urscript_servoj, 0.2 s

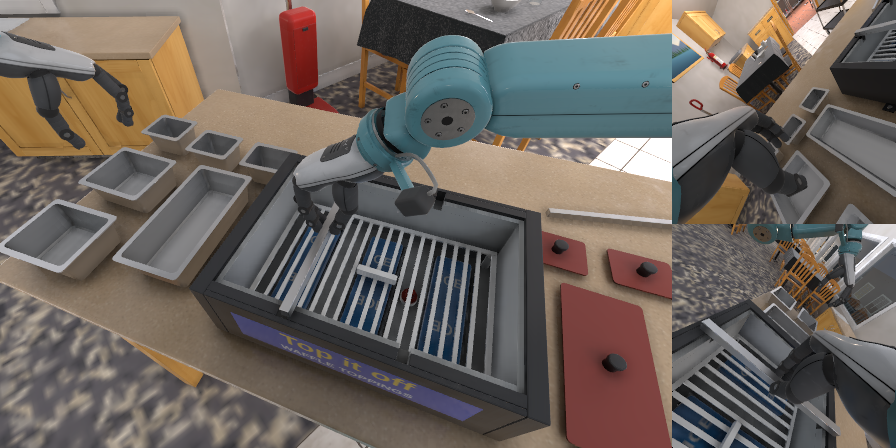R joints 112 29 -99 111 89 -47 15, 459 14 127, -2 1 -100, 35 94 1, 7, tips 15 35 125, 20 57 126, 5 57 125. L joints 70 44 -18 84 68 -96 -18, 596 350 185, 0 0 -100, -82 58 0, 57, tips 15 -11 124, 21 -83 126, 4 -83 126. Torso joints 220. Base. Head 0 50. Camera 182 0 457, 64 0 -77, 0 -100 0
servoj([1.9517, 0.5026, -1.7206, 1.9328, 1.5510, -0.8167, 0.2675]) # right
rq_move(237) # right
set_thumb([0.015, 0.035, 0.125]) # right
set_index([0.020, 0.057, 0.126]) # right
set_middle([0.005, 0.057, 0.125]) # right
servoj([1.2214, 0.7693, -0.3125, 1.4686, 1.1870, -1.6744, -0.3109]) # left
rq_move(103) # left
set_thumb([0.015, -0.011, 0.124]) # left
set_index([0.021, -0.083, 0.126]) # left
set_middle([0.004, -0.083, 0.126]) # left
set_torso([0.220])
set_base([0.000, 0.000, 0.0000])
set_head([0.0019, 0.8741])

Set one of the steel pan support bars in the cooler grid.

servoj([1.9455, 0.4876, -1.7226, 1.9208, 1.5431, -0.8144, 0.2726]) # right
rq_move(255) # right
set_thumb([0.017, 0.055, 0.118]) # right
set_index([0.020, 0.042, 0.120]) # right
set_middle([0.005, 0.052, 0.122]) # right
servoj([1.2222, 0.7689, -0.3129, 1.4667, 1.1869, -1.6743, -0.3118]) # left
rq_move(102) # left
set_index([0.021, -0.082, 0.126]) # left
set_head([0.0043, 0.8733])
